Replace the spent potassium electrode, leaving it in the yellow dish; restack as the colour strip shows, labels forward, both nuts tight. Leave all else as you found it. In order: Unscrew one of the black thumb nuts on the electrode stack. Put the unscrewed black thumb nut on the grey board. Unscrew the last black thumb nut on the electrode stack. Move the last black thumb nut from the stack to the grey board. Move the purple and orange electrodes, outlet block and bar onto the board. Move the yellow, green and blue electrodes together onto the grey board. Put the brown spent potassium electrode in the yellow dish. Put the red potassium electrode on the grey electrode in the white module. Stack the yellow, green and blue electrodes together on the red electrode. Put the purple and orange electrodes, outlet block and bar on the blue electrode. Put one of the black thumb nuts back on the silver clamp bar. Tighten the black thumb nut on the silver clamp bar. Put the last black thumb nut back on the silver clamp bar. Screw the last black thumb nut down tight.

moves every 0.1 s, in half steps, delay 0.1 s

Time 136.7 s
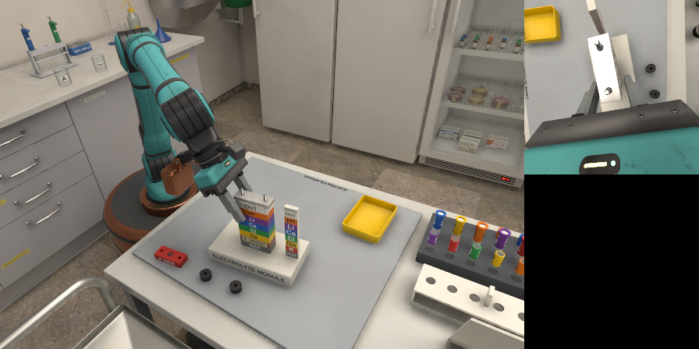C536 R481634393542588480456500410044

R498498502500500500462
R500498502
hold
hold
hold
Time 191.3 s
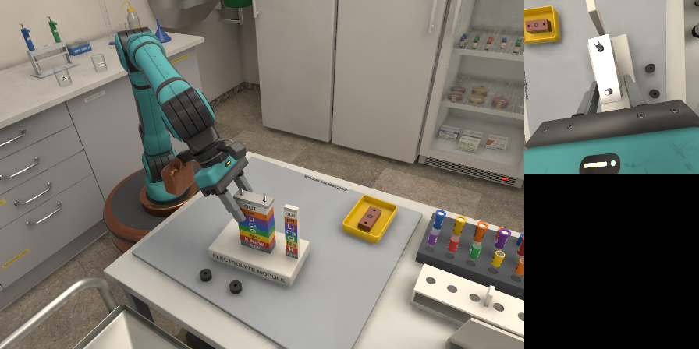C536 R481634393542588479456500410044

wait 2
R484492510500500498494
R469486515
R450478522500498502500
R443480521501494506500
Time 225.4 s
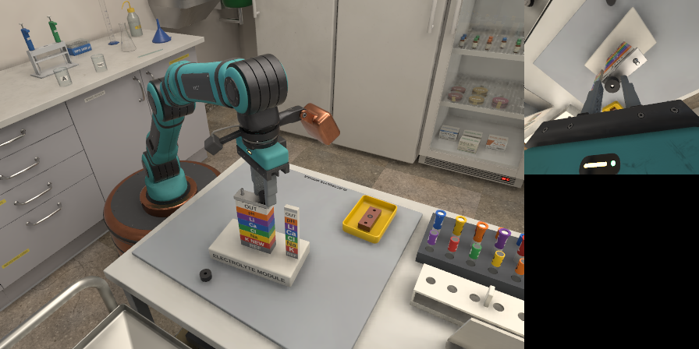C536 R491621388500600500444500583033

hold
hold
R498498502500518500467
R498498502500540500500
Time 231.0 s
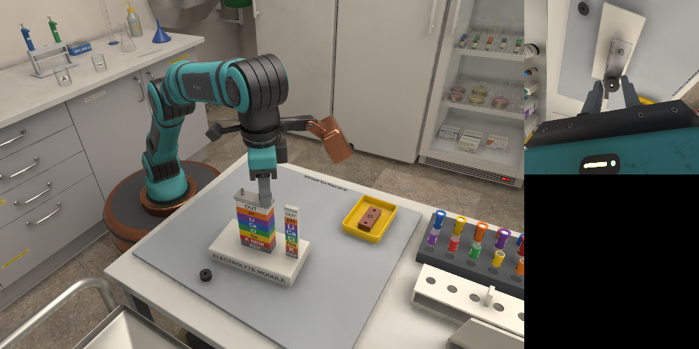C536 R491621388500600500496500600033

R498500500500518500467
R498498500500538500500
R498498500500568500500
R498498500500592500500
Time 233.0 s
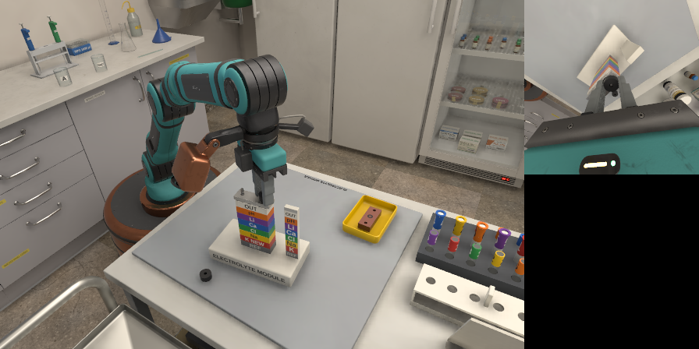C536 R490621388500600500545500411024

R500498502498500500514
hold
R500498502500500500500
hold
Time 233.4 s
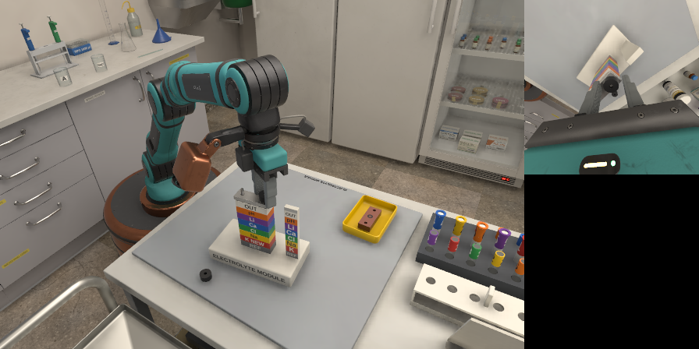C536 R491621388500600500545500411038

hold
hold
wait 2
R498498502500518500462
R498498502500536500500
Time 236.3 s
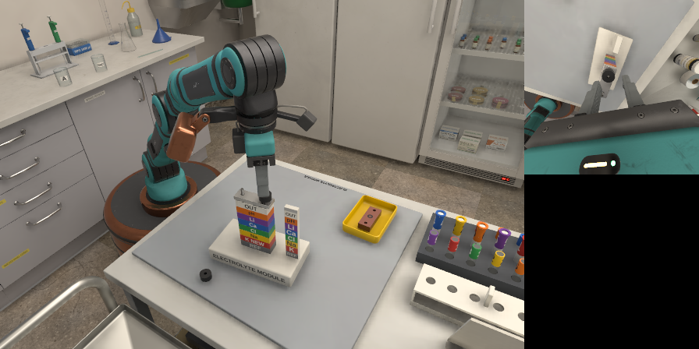C536 R489613386500600500507500400038

R408510476500510500500
R410534475500520500500
R419558478500532500500
R432582481500544500500
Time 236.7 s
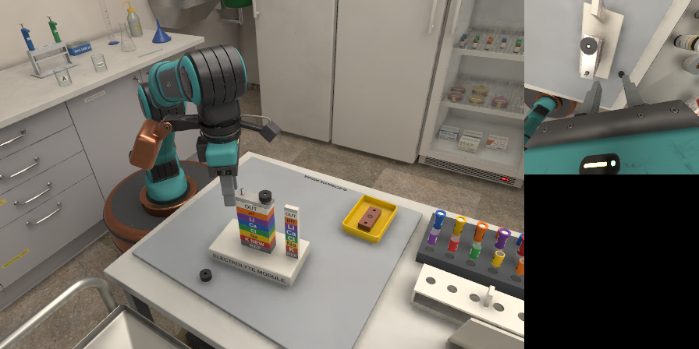C536 R471617381500600500497500400038

R443596484500552500500
R456606488500556500500
R463606490498556500500
R468602493498552500500
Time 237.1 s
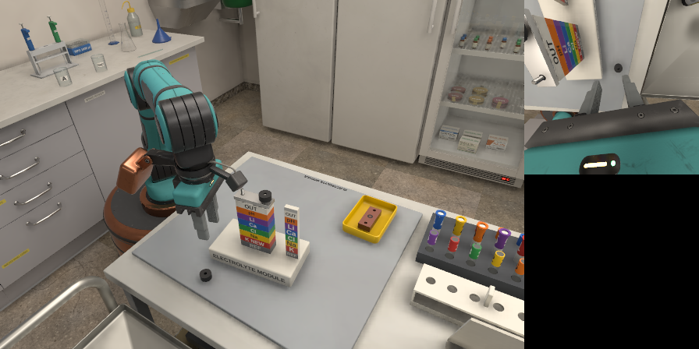C536 R462634378500600501468501405038

R474594494500546502500
R483572496500530502500
R492548500500514500500
R497522503
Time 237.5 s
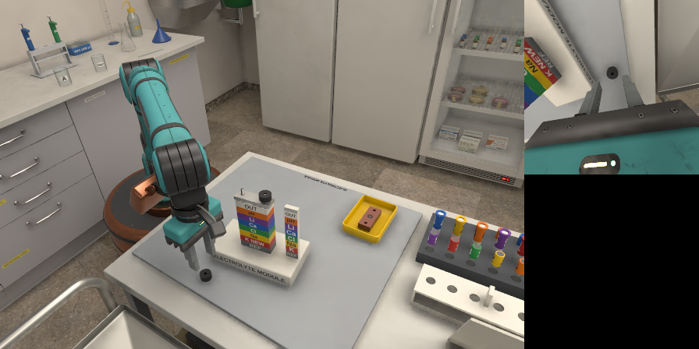C536 R456652376500600500441500419038

hold
hold
hold
hold
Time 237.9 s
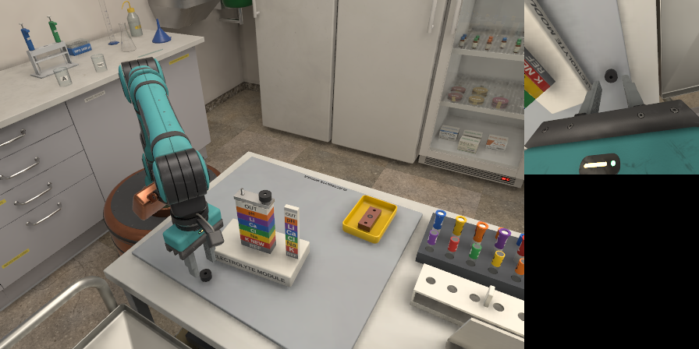C536 R456656376500600500440500420038

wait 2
R502508502500504500500
R502520502500506500500
R502528502500506500500
R500528502
R500524502498502500500
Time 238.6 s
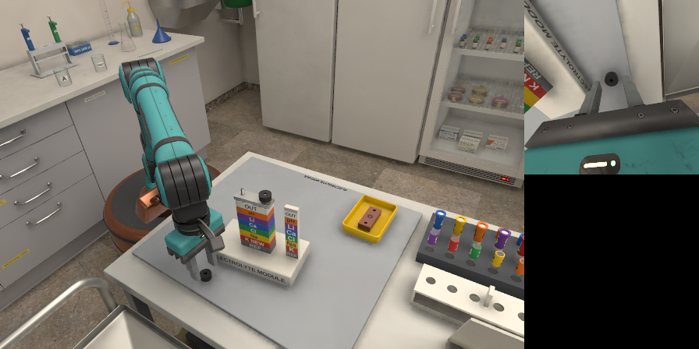C536 R456660376500600500437500422038

R500522502
hold
hold
R500498502
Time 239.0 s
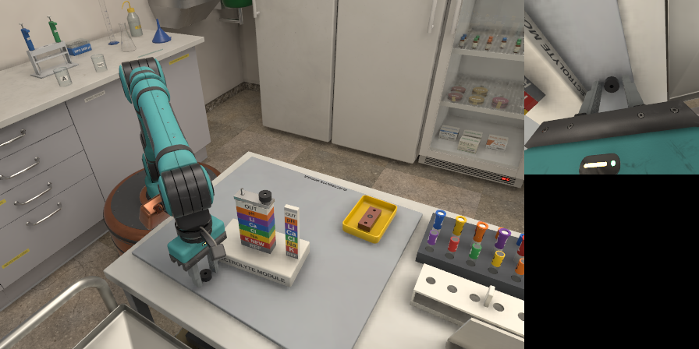C536 R456664376500600500437500423038

hold
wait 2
R500496502500500500462
hold
hold
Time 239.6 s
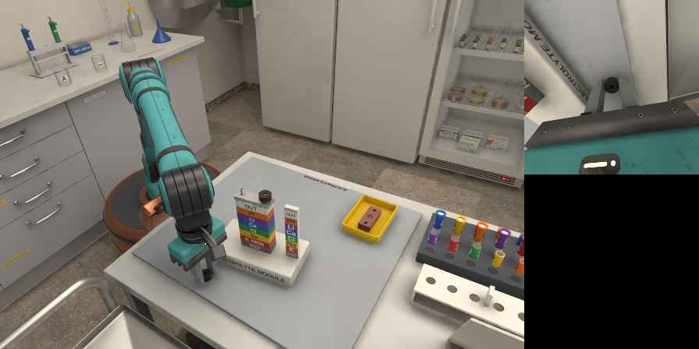C536 R456664376500600500437500423024

hold
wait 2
R500478502500498500500
R501458504500488500500
R506436509500458500500
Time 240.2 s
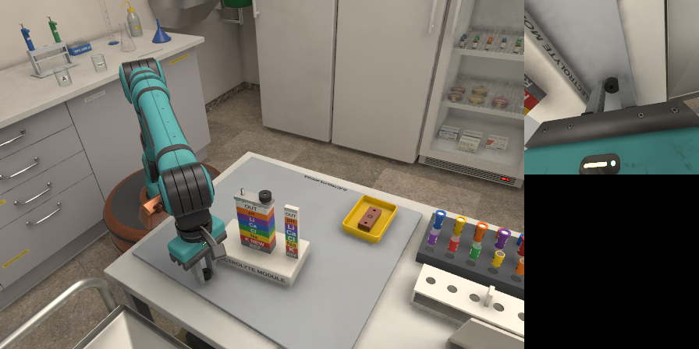C536 R457662376500600500437500422024

R513426513500424500500
R518422516500400500500
R521424518500392500500
R521424518500390500500
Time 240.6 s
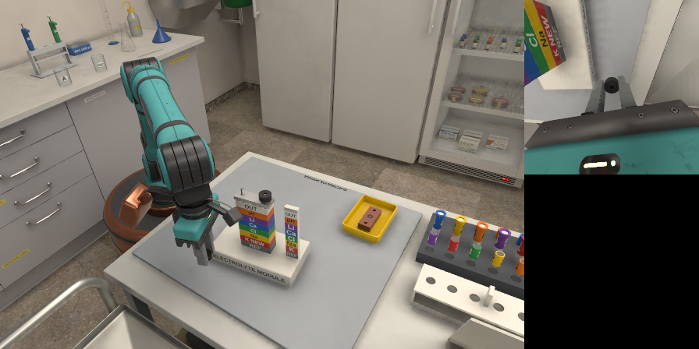C536 R459647378500600500493500400024

R521424518498388500500
R519426518498388500500
R519428518500388500500
R518432516500388500500
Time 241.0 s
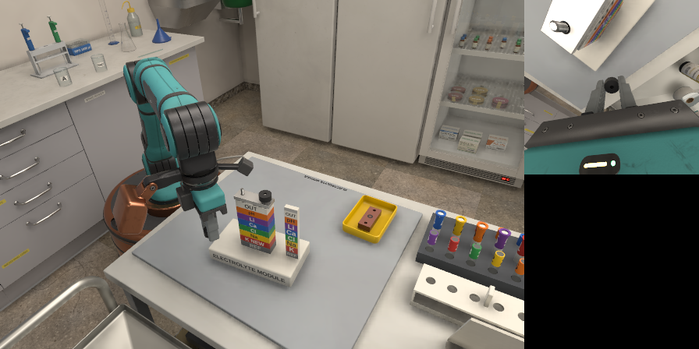C536 R463634381500600500555500417024

R518438516500388498500
R518442516500388498500
R518448516500388500500
R518454514500388500500
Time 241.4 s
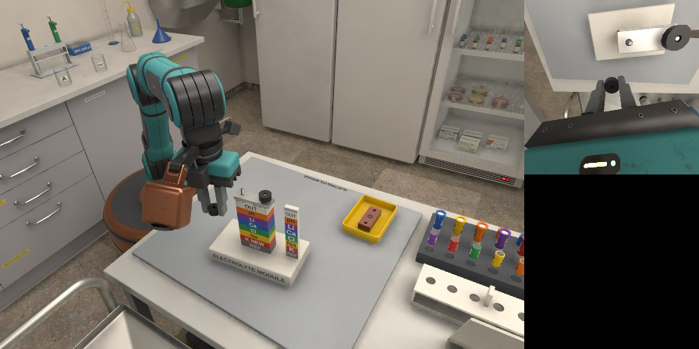C536 R466623384500600500597500477024

R518460514500388500500
R516466515502388500500
R514472517502388500500
R514478515500388500500
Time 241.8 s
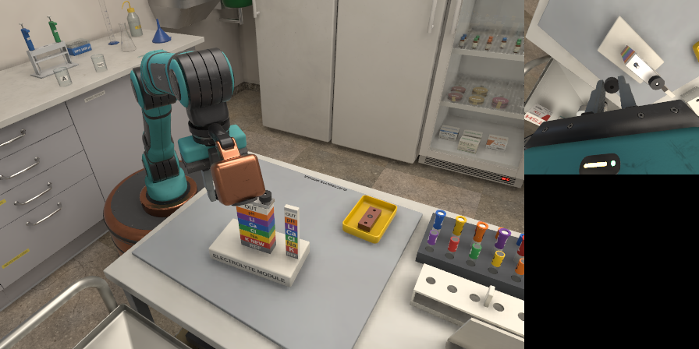C536 R470616386499600500587501550024

R514482515500388498500
R516486515500388500500
R513490513502388500500
R513492513502388500500
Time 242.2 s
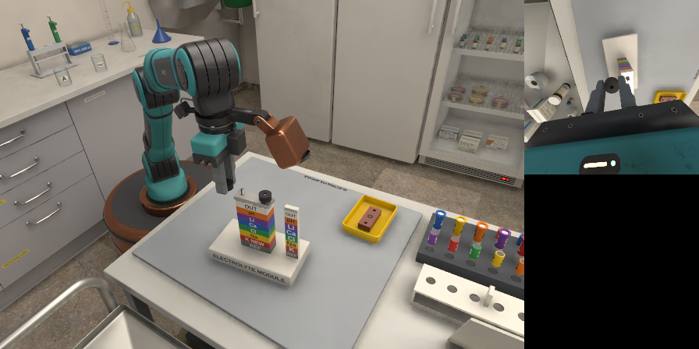C536 R473613389500600499529501596024

R511494514502388500500
R513496513500388500500
R513498513500388500500
R513500513500388500500
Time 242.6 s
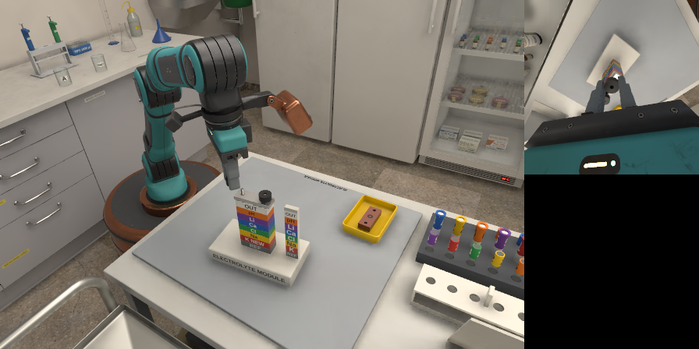C536 R475613391500600500456500590024

R511502514500388500500
R511504512500388500500
R509508512500392502500
R508512508500406502500
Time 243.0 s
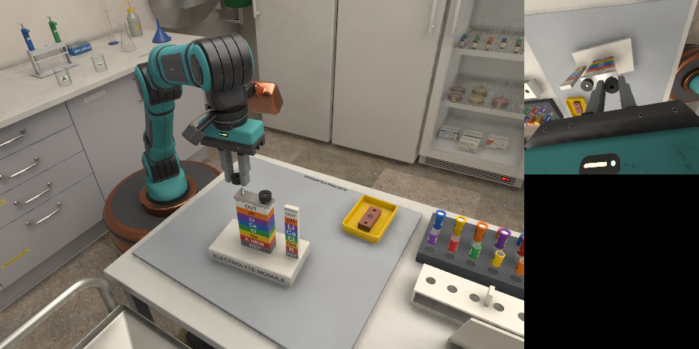C536 R478614393500600499407501536024

R506514509500426500500
R503510505500456500500
hold
hold
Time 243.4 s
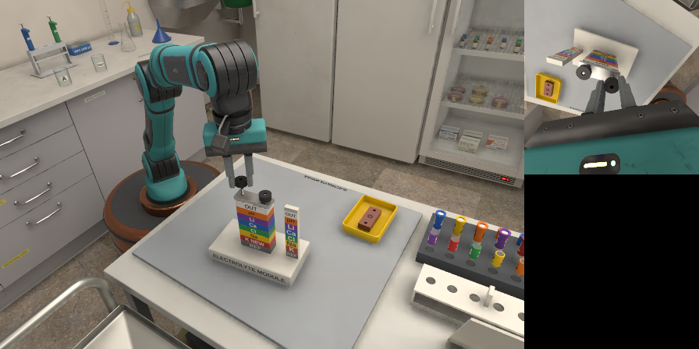C536 R479616394500600500400500493024

hold
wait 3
R498502502
R498508502
R498512502
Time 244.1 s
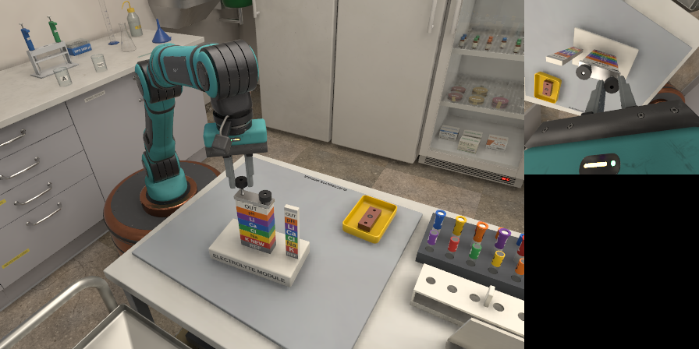C536 R479617394500600500400500493024

R498512502
R498512502
R498512502
hold
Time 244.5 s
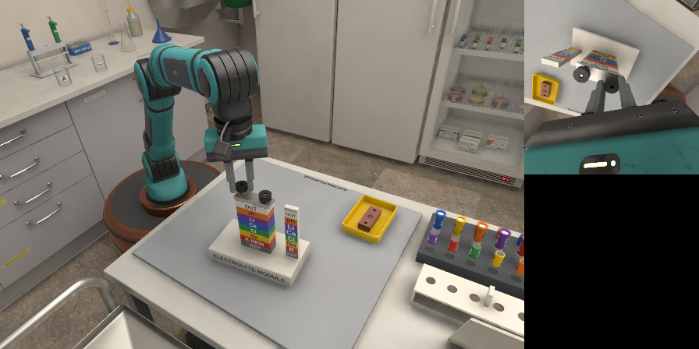C536 R479620394500600500400500493024

hold
hold
R498498502500518500500
R498498502500540500500
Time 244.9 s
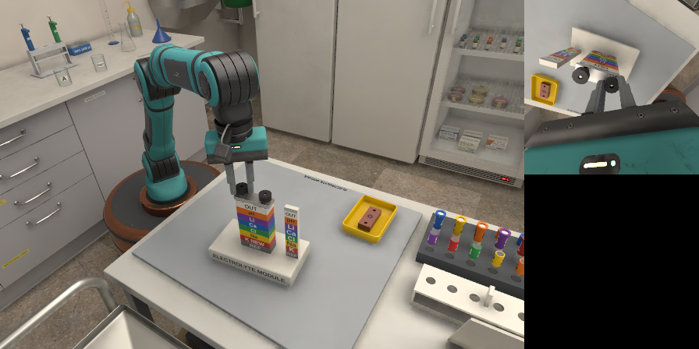C536 R479620394500600500400500496024

R498498502500574500500
R498498502500600500500
R498498502500616498500
R500498502500622498500
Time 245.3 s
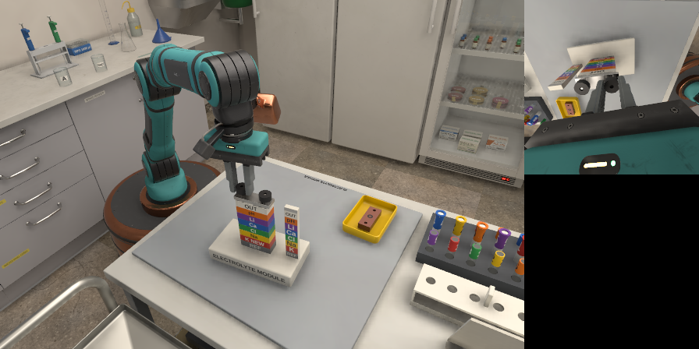C536 R479620394500600500411500545024

R500498502500622500500
R500498502500622498500
R500498502500622498500
R500498502500622500500
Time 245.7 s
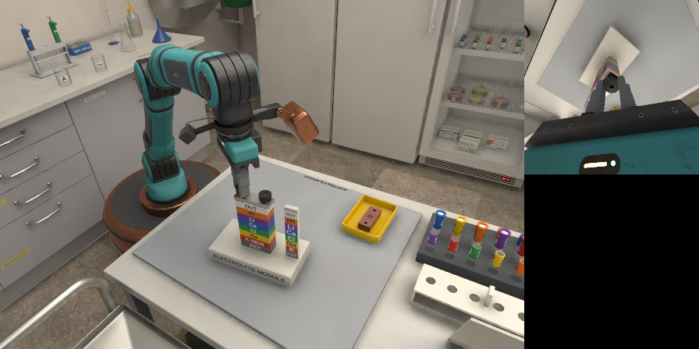C536 R479620394500600500471500596024

R500498502500622500500
R500498502498622500500
R500498502498624500500
R500498502500624500500
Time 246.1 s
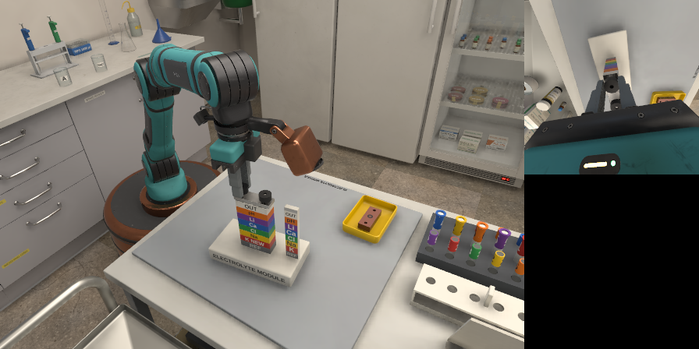C536 R479621394500600500550500586024

R500498502500622500500
R500498502498622500500
R500498502498622500500
R500498500500622500500
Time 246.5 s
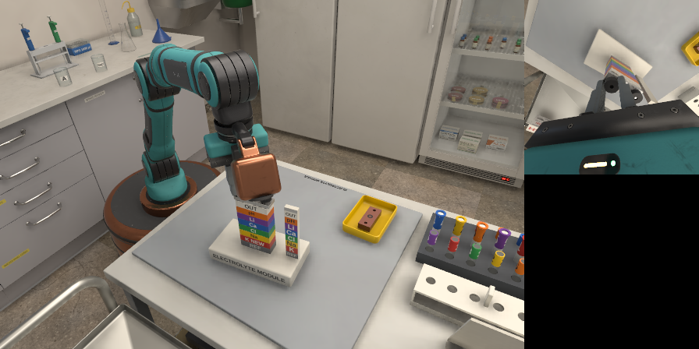C536 R479621394500600500599500512024

R500498500500622500500
R500498500500622500500
R500498500500622500500
R500498500500622500500
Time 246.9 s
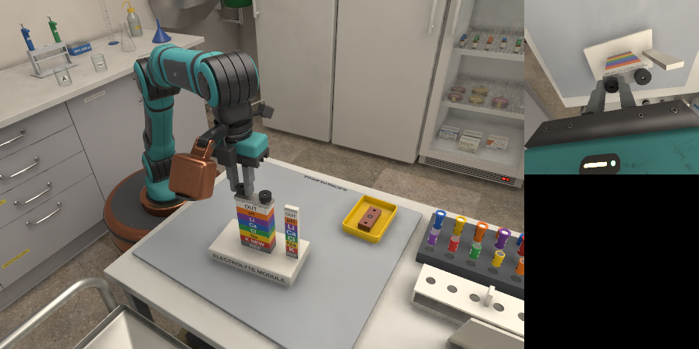C536 R479621394500600500583500444024

R500498500500622500500
R500496500500622500500
R500498500500622500500
R500498500500624500500
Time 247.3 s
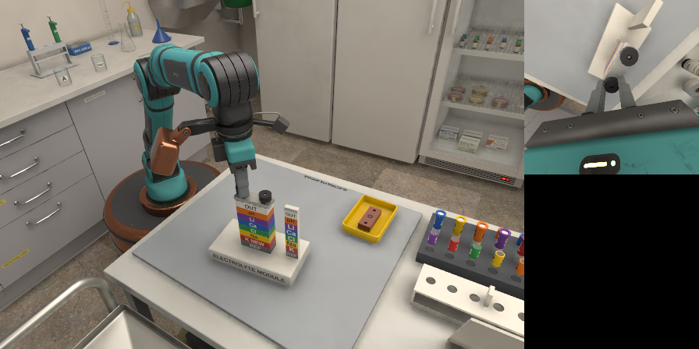C536 R479621394500600500505500400024

R500496500500624500500
R500496500500616500500
R500496500500576500500
R500496500500534500500
